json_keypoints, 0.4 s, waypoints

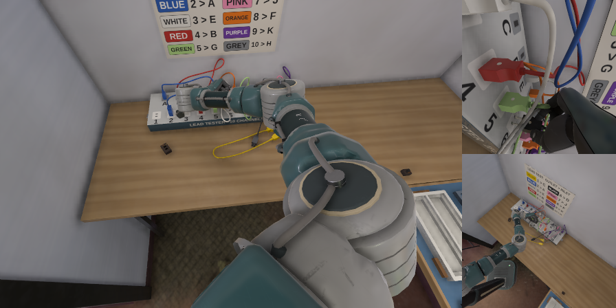R 556 -498 94, -46 -62 -63, 76 -65 8, 4, tips 13 35 124, 16 62 126, 7 46 63, -10 44 55, -22 42 51. Base. Head -45 57. Camera 103 -53 696, 38 -38 -84, -71 -71 0
{"arm": {"points": [611.5, -423.1, 169.5, 546.8, -490.0, 92.8, 564.8, -505.5, 94.8], "thumb": [13.1, 34.7, 124.3], "index": [15.5, 61.6, 125.7], "middle": [6.5, 45.6, 62.7], "ring": [-10.2, 43.5, 55.2], "little": [-22.0, 41.7, 50.7]}, "base": [0.0, 0.0, 0.000], "head": [-0.783, 1.001]}

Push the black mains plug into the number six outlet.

{"arm": {"points": [615.6, -418.2, 164.3, 552.1, -486.2, 87.8, 567.2, -499.2, 89.4], "thumb": [16.8, 58.9, 115.2], "index": [19.4, 37.6, 116.7], "middle": [6.5, 45.6, 62.8], "ring": [-10.5, 43.3, 55.4], "little": [-22.2, 41.5, 51.2]}}
